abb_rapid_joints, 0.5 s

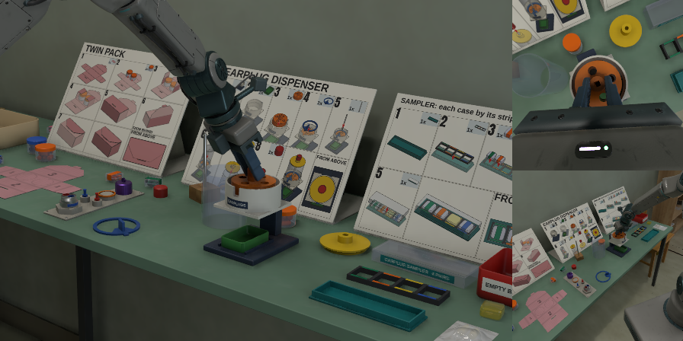R joints 32 42 41 102 120 -22 38, 688 -5 154, 50 7 -86, 13 -99 0, 23. Torso joints 519. Camera -6 -1369 623, 44 85 -29, 89 -45 3
MoveAbsJ [31.6,42.4,40.9,101.6,120.4,-22.4,38.4], vmax, fine, tool0;
g_MoveTo 22.6;
Set_torso [519.3];

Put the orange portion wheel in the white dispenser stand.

MoveAbsJ [29.4,43.5,37.3,102.2,117.6,-19.6,41.6], vmax, fine, tool0;
g_MoveTo 13.0;
